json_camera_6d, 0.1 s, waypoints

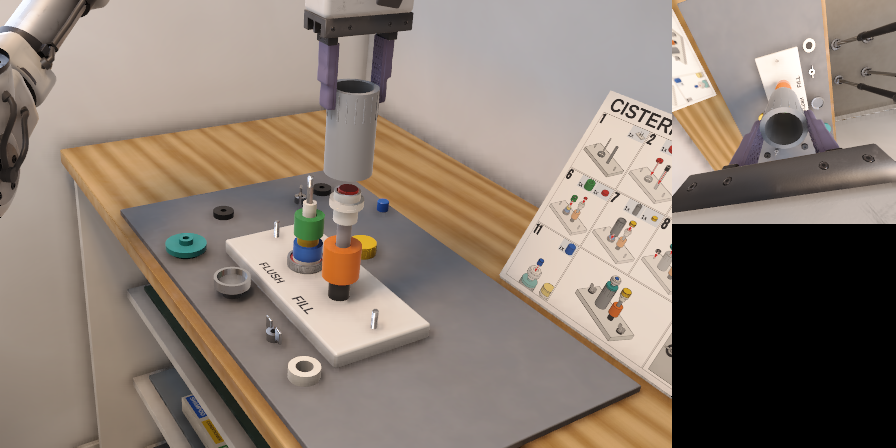R 20 -147 899, -6 88 47, -86 19 -48, 56. Base. Camera 595, 7 -88 -47
{"arm": {"position": [0.020, -0.147, 0.899], "rotation": [0.509, 0.430, -0.745, -0.859, 0.192, -0.475], "gripper": 0.056}, "base": [0.000, 0.000, 0.000]}

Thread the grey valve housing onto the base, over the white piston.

{"arm": {"position": [0.005, -0.160, 0.921], "rotation": [0.588, 0.412, -0.696, -0.806, 0.231, -0.545], "gripper": 0.050}, "base": [0.000, 0.000, 0.000]}
